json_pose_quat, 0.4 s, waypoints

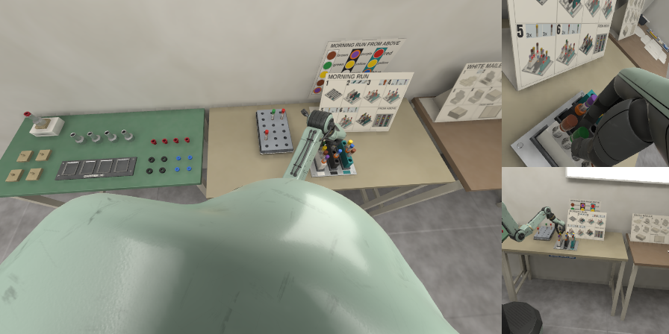R 666 -75 123, 0 0 -100, 74 -67 0, 4, tips 20 40 149, 21 73 150, 8 53 84, -13 50 75. Base. Camera 85 27 853, 39 19 -90, 44 -90 0
{"arm": {"position": [0.666, -0.075, 0.123], "rotation": [0.000, 0.914, 0.405, -0.001], "gripper": 0.004, "thumb": [0.020, 0.040, 0.149], "index": [0.021, 0.073, 0.150], "middle": [0.008, 0.053, 0.084], "ring": [-0.013, 0.050, 0.075]}, "base": [0.000, 0.000, 0.000]}

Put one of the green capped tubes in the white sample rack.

{"arm": {"gripper": 0.006, "thumb": [0.019, 0.038, 0.149], "index": [0.021, 0.074, 0.150], "middle": [0.008, 0.053, 0.085]}}
